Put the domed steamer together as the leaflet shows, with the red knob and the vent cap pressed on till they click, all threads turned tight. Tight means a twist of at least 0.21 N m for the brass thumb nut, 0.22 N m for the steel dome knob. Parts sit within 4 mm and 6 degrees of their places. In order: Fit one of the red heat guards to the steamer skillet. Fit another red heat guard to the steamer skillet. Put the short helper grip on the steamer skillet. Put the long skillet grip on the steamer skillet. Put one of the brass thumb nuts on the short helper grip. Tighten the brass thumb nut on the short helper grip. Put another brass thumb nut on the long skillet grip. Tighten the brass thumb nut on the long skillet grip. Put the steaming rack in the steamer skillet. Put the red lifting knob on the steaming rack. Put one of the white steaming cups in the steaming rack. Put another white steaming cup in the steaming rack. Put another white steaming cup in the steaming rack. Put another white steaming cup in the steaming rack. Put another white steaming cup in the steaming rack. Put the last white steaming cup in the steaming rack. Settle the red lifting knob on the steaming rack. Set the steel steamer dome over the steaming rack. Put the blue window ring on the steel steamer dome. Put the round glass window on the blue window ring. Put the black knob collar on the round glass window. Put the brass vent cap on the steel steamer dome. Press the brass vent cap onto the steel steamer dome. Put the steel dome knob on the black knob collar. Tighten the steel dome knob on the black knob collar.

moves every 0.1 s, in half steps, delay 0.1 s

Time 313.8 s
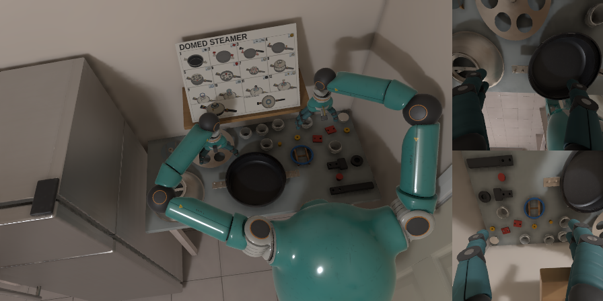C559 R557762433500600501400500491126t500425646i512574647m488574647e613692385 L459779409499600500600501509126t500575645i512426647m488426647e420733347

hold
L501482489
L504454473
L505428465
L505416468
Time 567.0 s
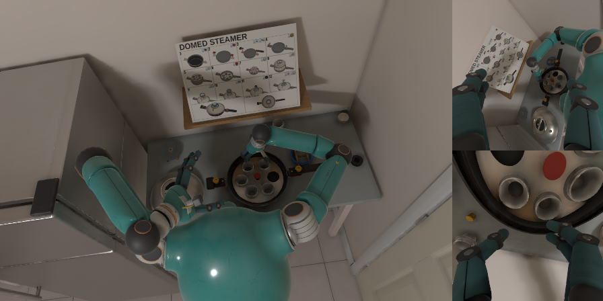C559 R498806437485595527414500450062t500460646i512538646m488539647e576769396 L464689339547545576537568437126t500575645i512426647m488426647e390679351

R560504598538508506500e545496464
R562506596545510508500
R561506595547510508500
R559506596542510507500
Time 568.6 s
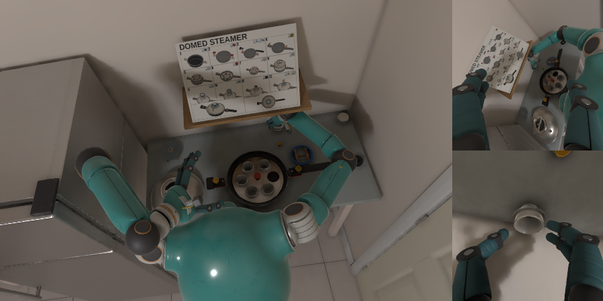C559 R525820479489591540407504464062t500460646i512538646m488539647e573773397 L464689339547545576537568437126t500575645i512426647m488426647e390679350

R497518503463500496500
R498508501478500498500
R500502500
hold
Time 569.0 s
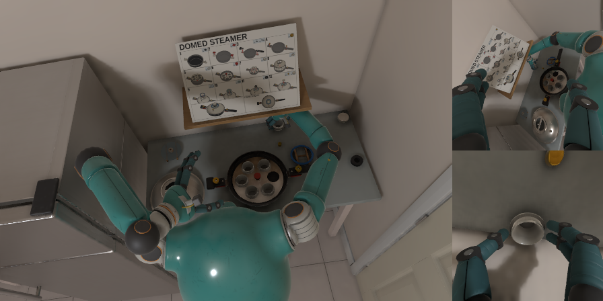C559 R524823479491598519407498463062t500460646i512538646m488539647e564771402 L464689339547545576537568437126t500575645i512426647m488426647e390679350

hold
Rt500504500i500496500m500496500
Rt500505500i500495500m500495500
Rt500505500m500495500
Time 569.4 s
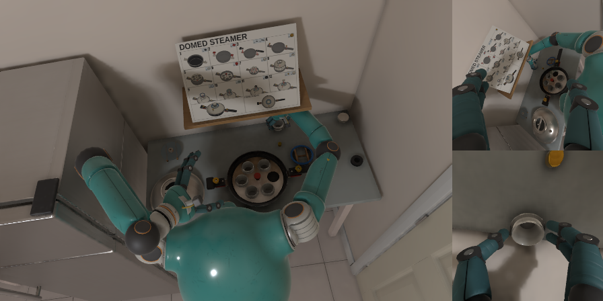C559 R524823479491598519407498463057t500462646i512536646m488537647e564771402 L464689339547545576537568437126t500575645i512426647m488426647e390679350

Rt500505500i500495500m500495500
Rt500505500i500495500m500495500
Rt500505500i500495500m500495500
Rt500505500i500495500m500495500
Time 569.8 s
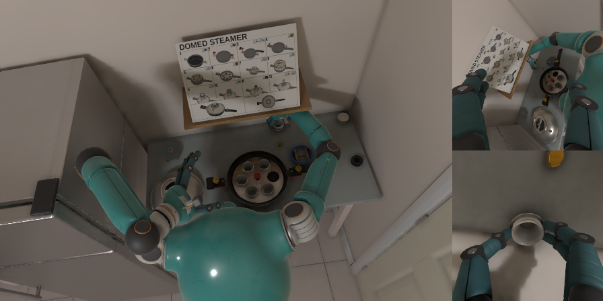C559 R524823479491598519407498463047t500467646i512531647m488532647e564771402 L464689339547545576537568437126t500575645i512426647m488426647e390679350

Rt500500499i500495500m500500499
Rt500502500i500499500m500499500
Rt500506499i500497499m500495499
Rt500511498i500494499m500492499
Rt500513497i500492498m500490498
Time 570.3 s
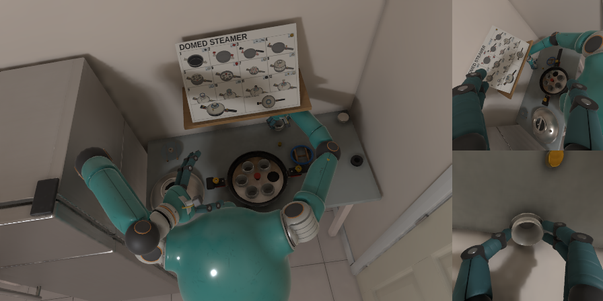C559 R524823479491598519407498463046t500468646i512530647m488531647e564771402 L464689339547545576537568437126t500575645i512426647m488426647e390679350

hold
Ri500491498
hold
hold
R500490500517500502500
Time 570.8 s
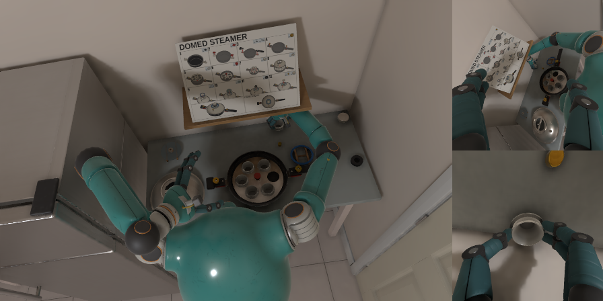C559 R524823479491598519407498463045t500469645i512530647m488531647e564771402 L464689339547545576537568437126t500575645i512426647m488426647e390679350

R500478497537500504500
R503470488549498504500
R501466476554492503500
R494460448546472497500e581484435
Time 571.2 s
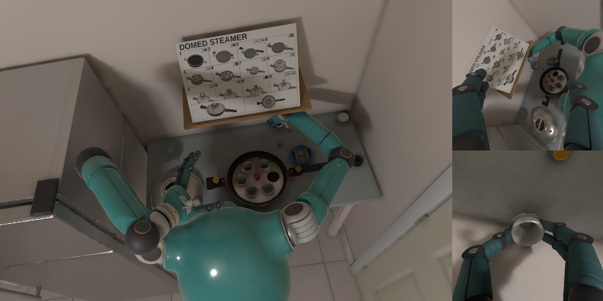C559 R525817478488586550408509462045t500469645i512530647m488531647e580773391 L464689339547545576537568437126t500575645i512426647m488426647e390679350

R488456418533454487500e575464437
R484462400508444478500e553452455
R483472393484440474500e531448475
R483474399470442475500
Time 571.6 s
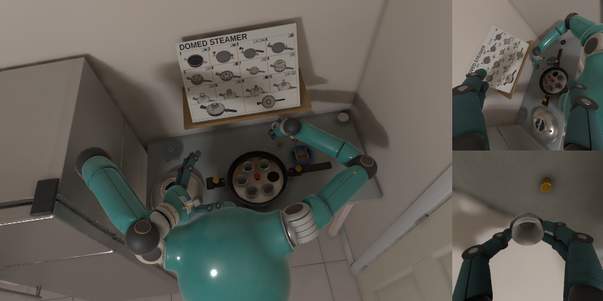C559 R521809457480583551432525432045t500469645i512530647m488531647e592763381 L464689339547544576537568437126t500575645i512426647m488426647e390679350

R482478401464444478500
R484476403461442480500
R484476403459440484500
R482476401463440489500
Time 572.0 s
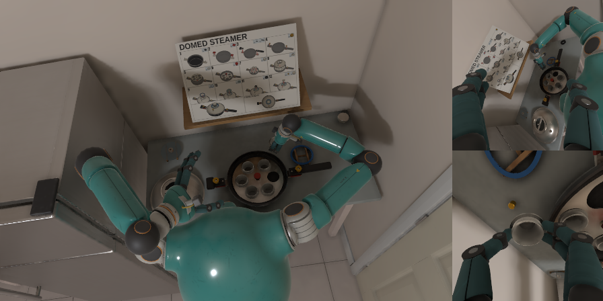C559 R518804435479596518470511405045t500469645i512530647m488531647e591757382 L464689339547545576537568437126t500575645i512426647m488426647e390679350

R481478400468438492500
R482486394481436495500
R483500399492436499500
R488532430497444500500
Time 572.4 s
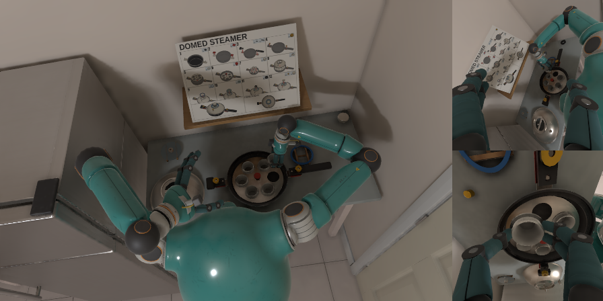C559 R514802412481598495516498401045t500469645i512530647m488531647e591755382 L464689339547545576537568437126t500575645i512426647m488426647e390679351

R494554467497454500500
R498540488497474500500
R499514498
hold
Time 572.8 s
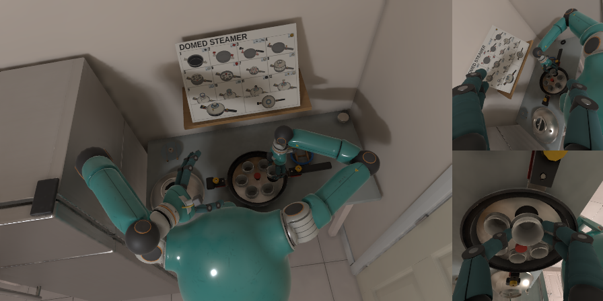C559 R513810408483598490537497407045t500469645i512530647m488531647e591760383 L464689339547545576537568437126t500575645i512426647m488426647e390679351

R500500500
hold
R501506502500500497500t500509499i500493499m500493499
R503516500502500496500t500508499i500494499m500494499
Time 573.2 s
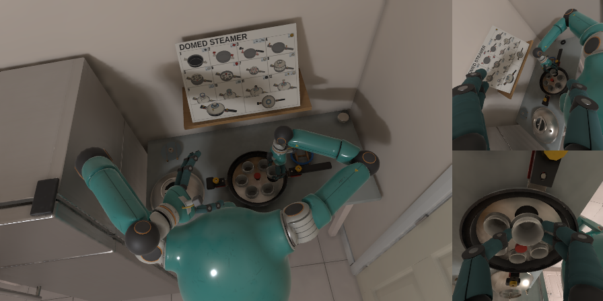C559 R514811408485598491536497407045t500469646i512530647m488531647e591760383 L464689339547545576537568437126t500575645i512426647m488426647e390679350

R502536499t500507499
R500552500t500506499i500495499m500495499
R500542500
R500524500
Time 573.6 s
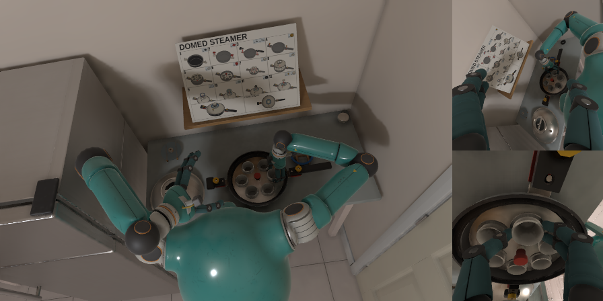C559 R514819408485598491536497407045t500468646i512530647m488531647e590764382 L464689339547545576537568437126t500575645i512426647m488426647e390679351

R500510500502500499500t500505499
hold
Rm500495499
Ri500496499
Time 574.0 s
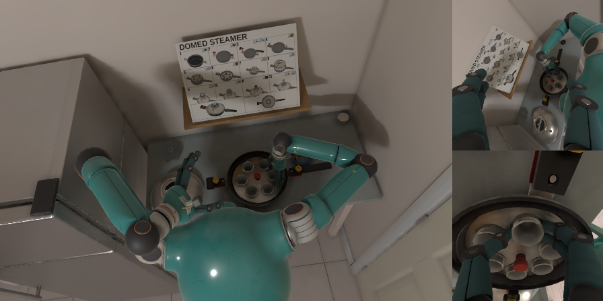C559 R514821408485599492536498407046t500468646i512531647m488532647e590765382 L464689339547545576537568437126t500575645i512426647m488426647e390679350

Rt500504499i500497499m500496499
Rt500501500i500499500m500499500
Rt500499500i500501500m500501500
Rt500498500i500502500m500502500
Rt500496500i500503500m500503500
Rt500495500i500504500m500504500
Rt500493500i500505500m500504500
Ri500503500m500502500
Rt500494500i500502500m500501500
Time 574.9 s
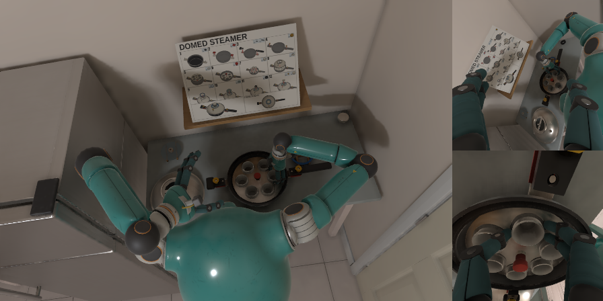C559 R514821408486599492536497407054t500465645i512536647m488536647e590765382 L464689339547545576537568437126t500575645i512426647m488426647e390679350

Rt500495500
hold
R500498500
R498488501t500498501
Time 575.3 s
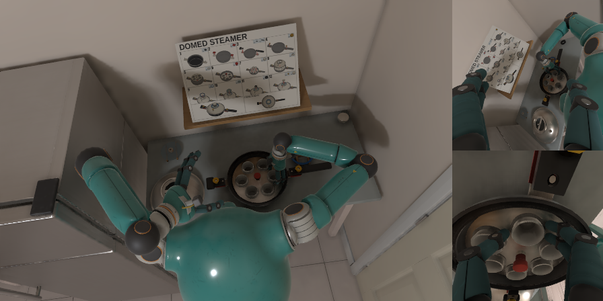C559 R514821408486599492536497407059t500460645i512536647m488536647e590765382 L464689339547545576537568437126t500575645i512426647m488426647e390679350

R494456499500506497500
R483426498504512492500t500502500e482462525
R448434496504520486500
R417462492505528481500t500503500
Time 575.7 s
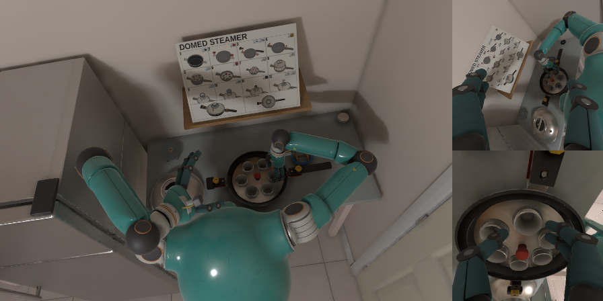C559 R511810408489599495530498405059t500460646i512537647m488536647e585759389 L465689339547545576537569437126t500575645i512426647m488426647e390679350

R421500491505528481500
R442524495504522486500t500501500
R472524497502512493500
hold
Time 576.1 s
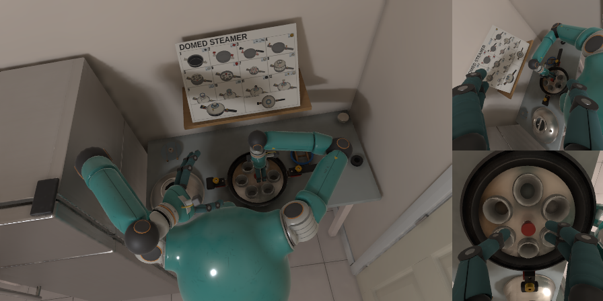C559 R496810407500600498512498401057t500462646i512537647m488536647e570763401 L464689339547545576537568437126t500575645i512426647m488426647e390679351

hold
R502500499500500500500
hold
R500502500t500504500i500496500m500496500
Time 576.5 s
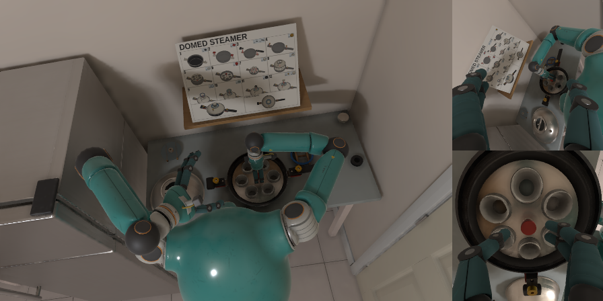C559 R496811406500600499511499401057t500462646i512536647m488536647e570763401 L464689339547545576537568437126t500575645i512426647m488426647e390679350

R499512498t500512500i500489500m500489500
R499522498t500504500i500497500m500497500
R497522500t500502500i500498500m500498500
R498518501t500501500i500498500m500498500
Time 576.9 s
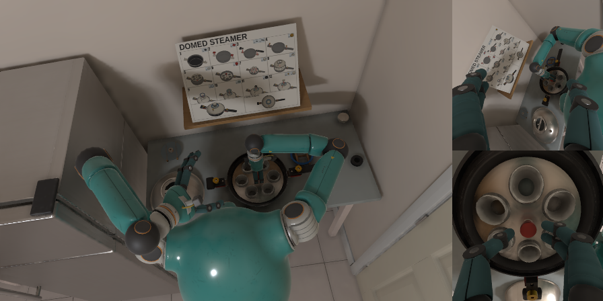C559 R496815406500600498511498401046t500468646i512531647m488531647e569765401 L464689339547545576537568437126t500575645i512426647m488426647e390679351

R500514500t500505499i500496499m500495499
R500510500t500504500i500497500m500496500
Rt500501500i500499500m500499500
Rt500504499i500497499m500497499
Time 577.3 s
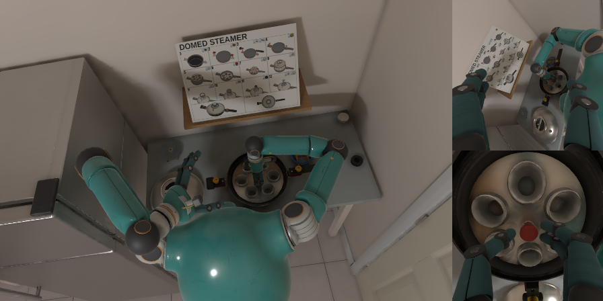C559 R496816406500600498511498401037t500473645i512527646m488527646e569766400 L464689339547545576537568437126t500575645i512426647m488426647e390679350

Rt500501500i500499500m500499500
Rt500504499i500497499m500497499
Rt500503501i500497501m500497501
Rt500504500i500496500m500496500
Rt500504501m500496501
Rt500505500i500496500m500495500
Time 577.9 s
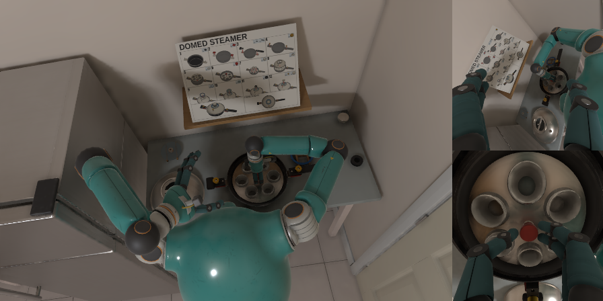C559 R496816406500600498511498401028t500478645i512523646m488522647e569766400 L464689339547545576537568437126t500575645i512426647m488426647e390679350

Rt500505500i500496500m500495500
Rt500505500i500496501m500494500
Rt500500499i500496501m500499500
Rt500500499i500499500
Rt500506498i500497499m500495498
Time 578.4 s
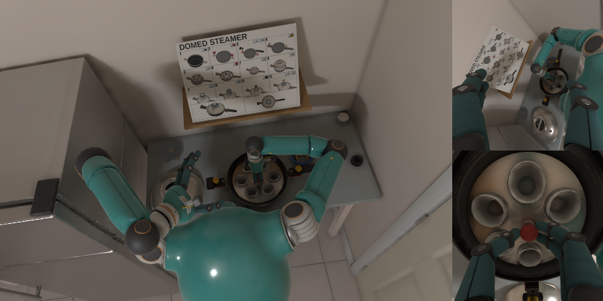C559 R496816406500600498511498401023t500480645i512520647m488520647e569766400 L464689339547545576537568437126t500575645i512426647m488426647e390679351

Rt500512496i500494497m500491497
Rt500511497
hold
Ri500494498
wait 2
R500500497
R501498494
R499498493
hold
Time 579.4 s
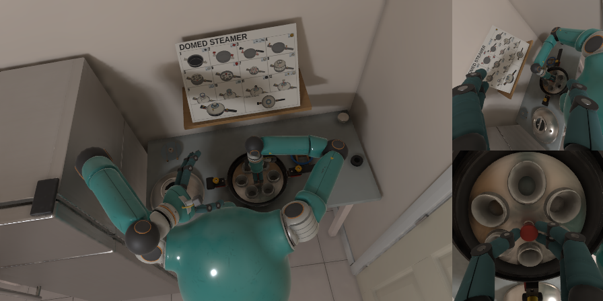C559 R496816406500600499511499401021t500481645i512520646m488519647e570766400 L464689339547545576537568437126t500575645i512426647m488426647e390679351

R499500498
R499500498
hold
Rt500510496i500493498m500491497
Rt500508497i500495498m500493498
Rt500503499i500498499m500498499
Rt500499500i500501500m500501500
Rt500498500i500502500m500502500
Rt500497500i500504500m500503500
Rt500496500i500505500m500504500
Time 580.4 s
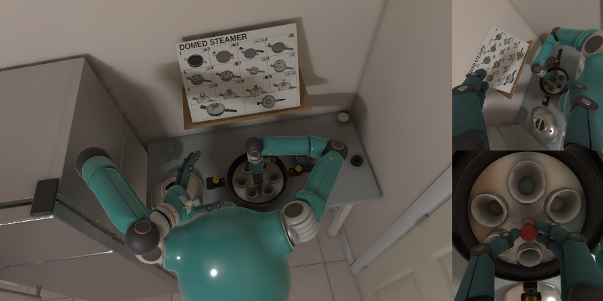C559 R495816405500600499511498401026t500479645i512522646m488521647e569766400 L464689339547545576537568437126t500575645i512426647m488426647e390679351

Ri500503500m500504500
Rt500497500i500501500
Rm500501500
hold
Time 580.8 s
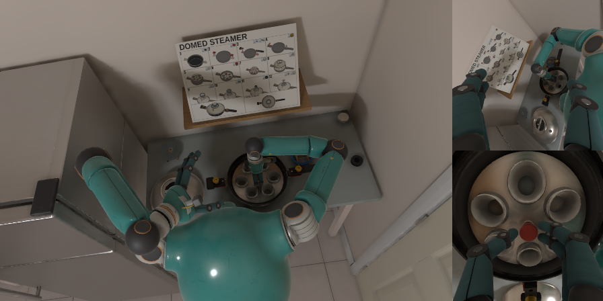C559 R495816405500600498511498401033t500475646i512525646m488525647e569766400 L464689339547545576537568437126t500575645i512426647m488426647e390679351

hold
R500492500t500491500i500508500m500508500
R494482499500502500500t500483500i500517500m500516500
R466472496500508500500t500476500i500524500m500524500
R433470493500514500500t500473500i500527500m500527500
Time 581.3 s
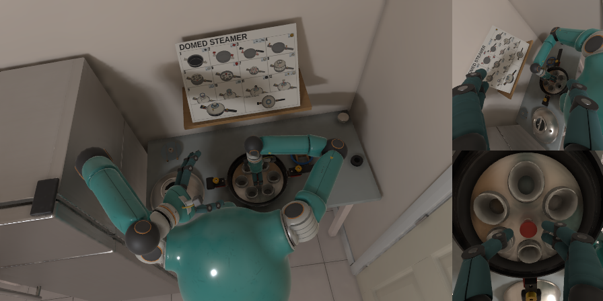C559 R492813405500600498509498400061t500460646i512538647m488538647e566765402 L465689339547545576537568437126t500575645i512426647m488426647e390679350

R406480488500526500500t500472500i500528500m500528500
R391492485500534500500t500475500i500525500m500525499e393476539
R387496483502538499500t500484499e387470532
R388496485502540499500e385486520
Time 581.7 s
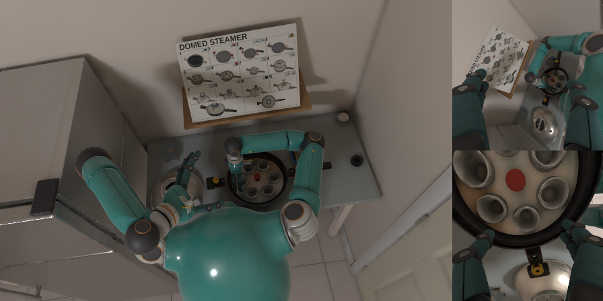C559 R467810402500600499482499402124t500429646i512570647m488570647e543761411 L464689339547545576537568437126t500575645i512426647m488426647e390678350

R387500483500540500500
R385500484500538500500
R386498486501538502500
R385496484501538502500
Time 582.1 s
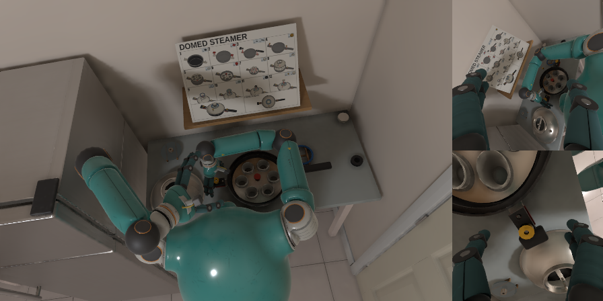C559 R445810399500600498457498410126t500427645i512571647m488571647e518761412 L464689339547545576537568437126t500575645i512426647m488426647e390679350

R387496483501540502500
R387498483501540502500
R388500485501538502500
R391498485501536502500
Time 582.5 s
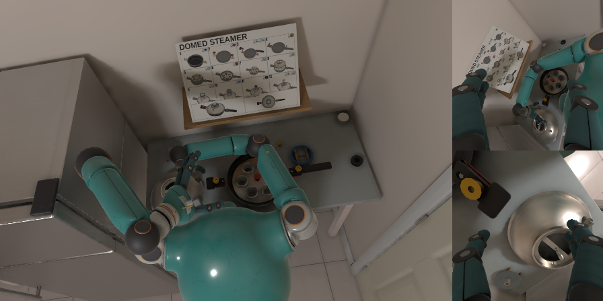C559 R416809395499600498429498429126t500427645i512571647m488571647e494758405 L464689339547545576537568437126t500575645i512426647m488426647e390679350

R403498488501532502500
R424498489501526502500
R458500495501514502500
R487500500501504502500
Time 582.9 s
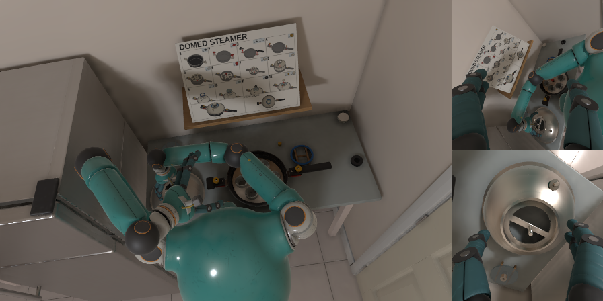C559 R403809393499600499419499441126t500427645i512571647m488571647e478756396 L464689339547545576537568437126t500575645i512426647m488426647e390678350

hold
hold
R501514502
R501530502
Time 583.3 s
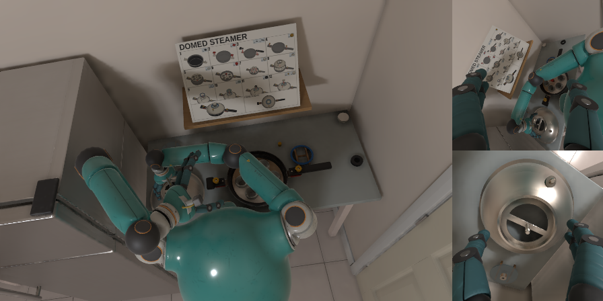C559 R403811394499600499419498441126t500427645i512571647m488571647e478757396 L464689339547545576537568437126t500575645i512426647m488426647e390679350

R501534502
R500526500
R500514500
hold
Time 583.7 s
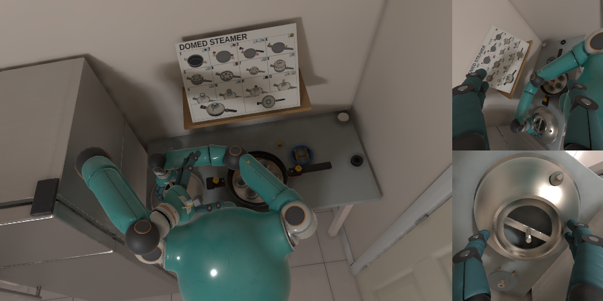C559 R403816394499600499419498441126t500427645i512571647m488571647e478760396 L464689339547545576537568437126t500575645i512426647m488426647e390679350

R500500500
hold
Rt500506500i500496500m500496500
Rt500507500m500495500
Ri500496500m500495500
Rt500503500i500496500m500495500
Rt500502500i500496500m500495500
Rt500502500i500496500
Rt500503500i500496499m500501500
Rt500502500i500501499
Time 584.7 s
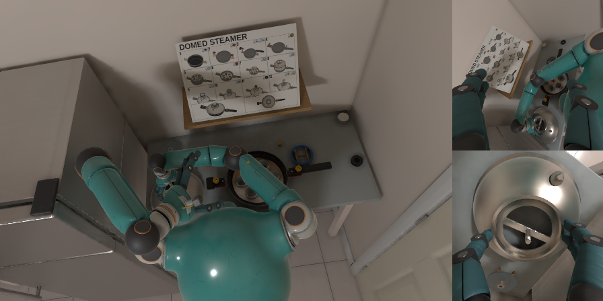C559 R403816394499600499419499441111t500436645i512564646m488565647e478760396 L464689339547545576537568437126t500575645i512426647m488426647e390679350

Rt500506502i500495501m500493501
Rt500514503i500488503m500486502
Rt500521503i500481503m500481502
hold
Rt500521502i500482502m500482502
Rm500482502
hold
R501496502
R501470502
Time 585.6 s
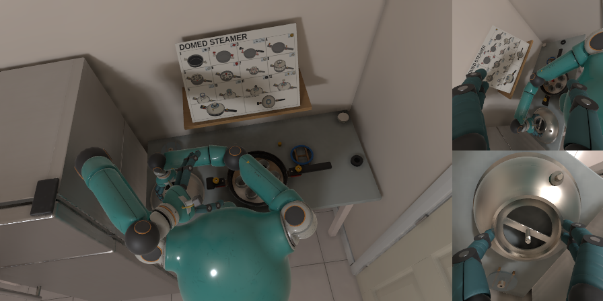C559 R403815394499600499419499441108t500437646i512562647m488562647e478759396 L464689339547545576537568437126t500575645i512426647m488426647e390679350

R500434500
R500398500
R508382501
R541398506
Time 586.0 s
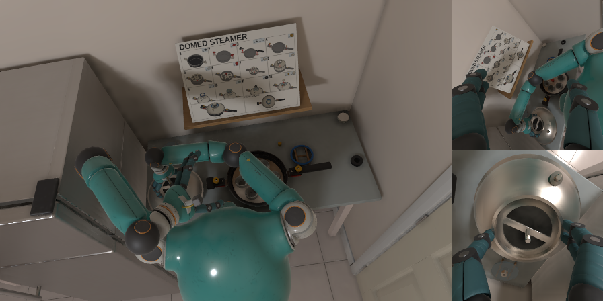C559 R404796394499600499419499441108t500437646i512562647m488562647e479749396 L464689339547544576537568437126t500575645i512426647m488426647e390678350

R578424511e572452545
R608458516e602454554
R618484516499502498500e615472551
R623494516e621474542
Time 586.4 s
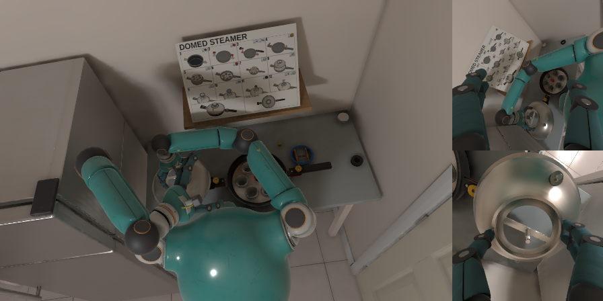C559 R421786396498600500419499441108t500437646i512562647m488562647e499740406 L464689339547544576537568437126t500575645i512426647m488426647e390678350

R624498514e623480532
R625494515e623488522
R622496515e621500513
R622498518
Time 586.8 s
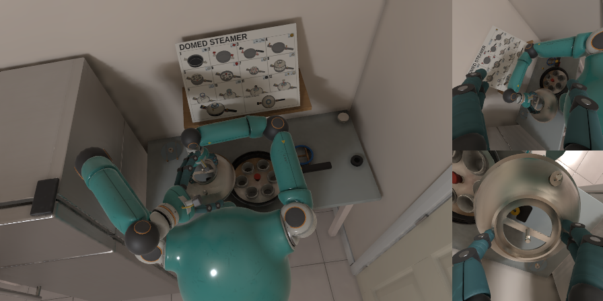C559 R452785400499600500419499442108t500437646i512562647m488562647e526738411 L464689339547545576537568437126t500575645i512426647m488426647e390679351

R623496516
R623496516
R622496515
R619506515
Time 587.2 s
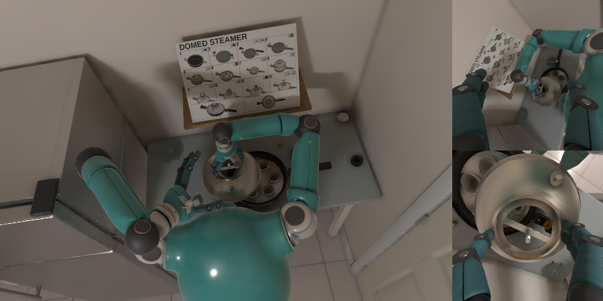C559 R479785403499600500419499442108t500437646i512562647m488562647e553739407 L464689339547544576537568437126t500575645i512426647m488426647e390679350

R608520513499502498500
R573542508
R534558504
R508542501
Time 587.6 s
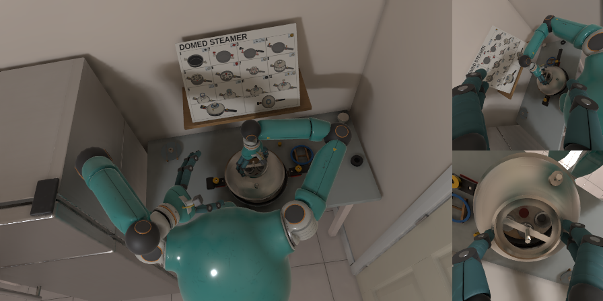C559 R495794405499600499418499442108t500437646i512562647m488562647e570744400 L465689339547545576537568437126t500575645i512426647m488426647e390679350

hold
R498498501
hold
hold
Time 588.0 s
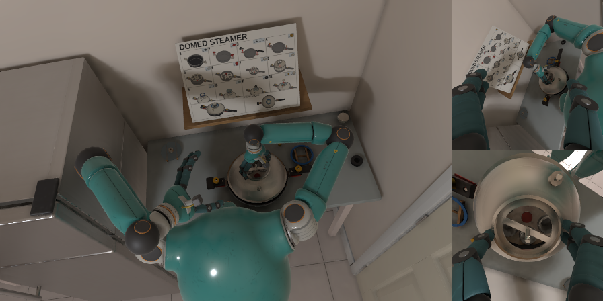C559 R495796405499600499418499442108t500437646i512562647m488562647e570745400 L464689339547545576537568437126t500575645i512426647m488426647e390679350

R500502500
R500506500
R500508500502498499500
R500510500
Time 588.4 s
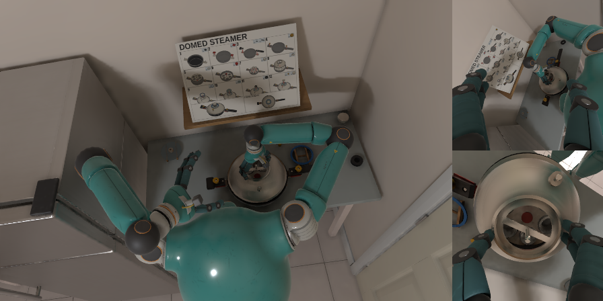C559 R495797405499600499418499442108t500437646i512562647m488562647e570746400 L464689339547545576537568437126t500575645i512426647m488426647e390679350

R500510500
R500508500
R500508500
R500508500
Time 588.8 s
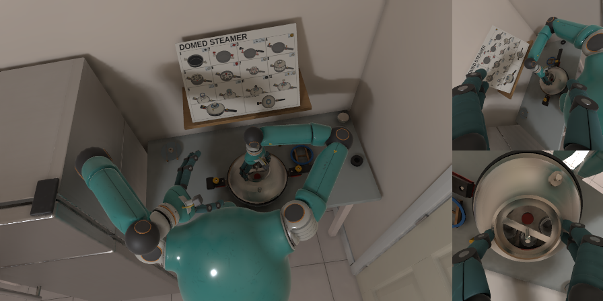C559 R495800405500600500419500442108t500437646i512562647m488562647e570747401 L464689339547545576537568437126t500575645i512426647m488426647e390679350

R500508500
R500508500
R499506498
R500498500
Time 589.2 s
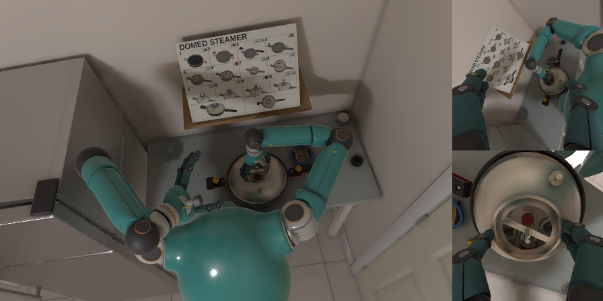C559 R495801405500600500419500442108t500437646i512561647m488562647e570748401 L464689339547545576537568437126t500575645i512426647m488426647e390678350

hold
R500498500
hold
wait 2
Rt500520501m500484502
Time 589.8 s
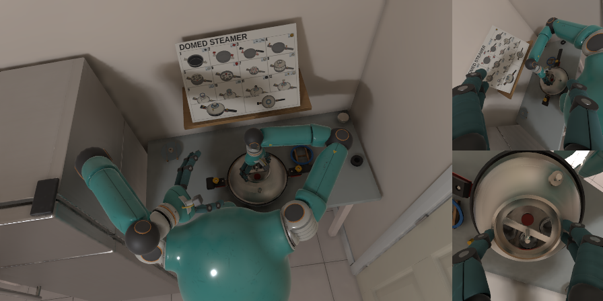C559 R495801405500600500419500442109t500436646i512562647m488562647e570748401 L464689339547545576537568437126t500575645i512426647m488426647e390679350

R502500499t500510501i500492501m500492501
R502498499t500499500i500501500m500501500
R500496500t500498500i500502500m500502500
R500490500t500497500i500503500m500503500
R500468500t500497500i500504500m500504500
R500450500t500496500i500504500m500504500
R499464498i500503500m500503500
